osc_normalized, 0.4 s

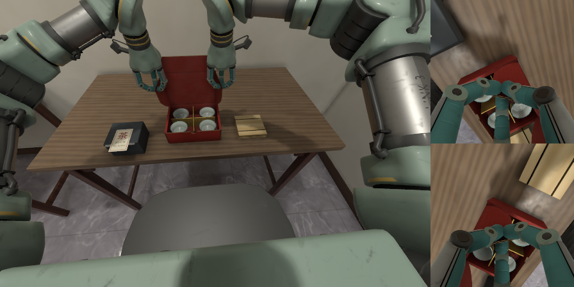R 591 -70 196, 22 -5 -98, -97 11 -22, 1, tips 0 -6 145, 8 5 143, -9 5 146. L 592 161 196, 22 5 -97, 97 11 22, 1, tips 0 7 145, 9 -5 142, -8 -5 146. Base. Camera 101 -6 492, 60 -5 -80, -9 -100 0

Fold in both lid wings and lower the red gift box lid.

[-0.077, 0.086, -0.044, 0.179, -0.088, -0.375, 1.00, 0.000, 0.000, 0.000, -0.025, -0.047, -0.026, 0.014, 0.044, 0.009, -0.076, -0.091, -0.042, -0.186, -0.096, 0.379, 1.00, 0.000, 0.000, 0.000, -0.016, 0.035, -0.019, 0.006, -0.017, 0.002, 0.000, 0.000, 0.000]
